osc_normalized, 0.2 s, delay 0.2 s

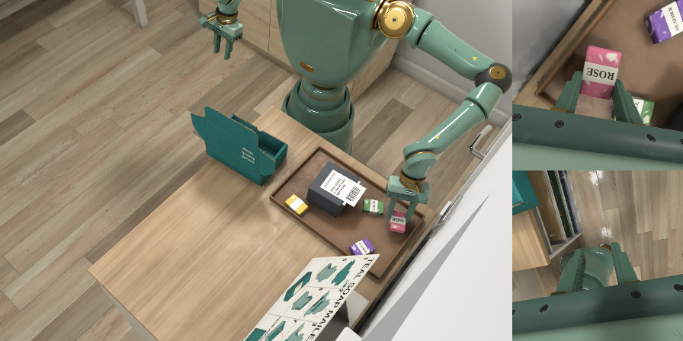R 369 -203 979, 21 0 -98, 0 -100 0, 36. L 443 549 849, 34 18 -92, 45 -89 0, 41. Base. Camera 1219 616 2061, -43 -34 -84, -64 77 2

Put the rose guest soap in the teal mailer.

[0.000, 0.000, 0.000, 0.000, 0.000, 0.000, 0.35, 0.045, -0.236, 0.193, 0.004, -0.002, -0.058, 0.41, 0.000, 0.000, 0.000]
